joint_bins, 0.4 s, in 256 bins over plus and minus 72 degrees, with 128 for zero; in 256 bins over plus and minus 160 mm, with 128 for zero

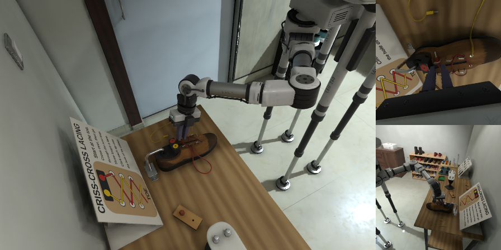R joints -58 98 95 101 103 79 38, 814 110 921, 29 19 -94, -95 -8 -31, 14. Torso joints 635. Camera 981 686 1734, -20 -59 -78, -92 39 -6

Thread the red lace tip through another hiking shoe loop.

137 130 132 128 132 132 123 41 128
